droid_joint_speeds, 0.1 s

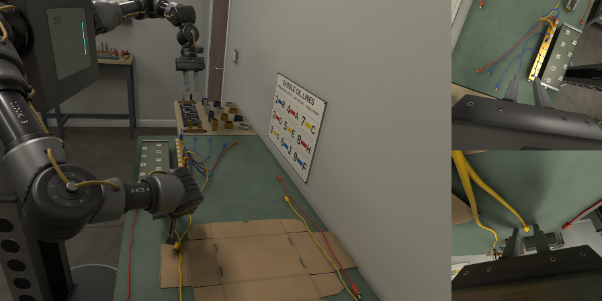R joints 44 38 -68 87 -62 9 17, 420 -142 918, -21 68 -71, -95 -30 0, 27. L joints 116 67 -116 125 -59 11 80, 443 324 1184, 14 -38 -91, -94 -34 -1, 27. Torso joints 922. Base. Camera 528 -860 1496, 6 89 -44, 100 -2 9

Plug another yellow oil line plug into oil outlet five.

[-0.01, 0.00, 0.00, -0.02, 0.01, 0.00, -0.02, 0.76, 0.00, 0.00, 0.00, 0.00, 0.00, 0.00, 0.01, 0.75, 0.000, 0.000, 0.000, 0.00]
